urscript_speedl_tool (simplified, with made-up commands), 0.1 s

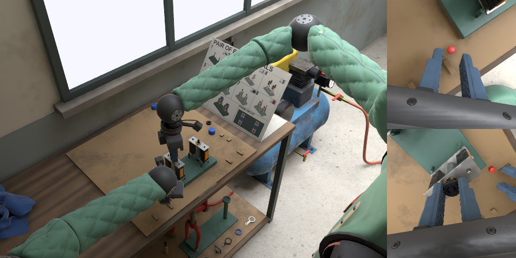R -77 908 882, 0 100 0, 27 0 -96, 19. L -95 988 776, 2 89 46, 100 0 -3, 24. Camera 1050, -1 66 75, 100 1 0

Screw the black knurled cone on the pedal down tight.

right: speedl(in_tool([0.000, 0.000, 0.000, -0.01, -0.03, 1.98]), a=5)
right: rq_move(254)
left: speedl(in_tool([0.000, 0.000, 0.000, 0.00, 0.00, 0.00]), a=5)
left: rq_move(200)
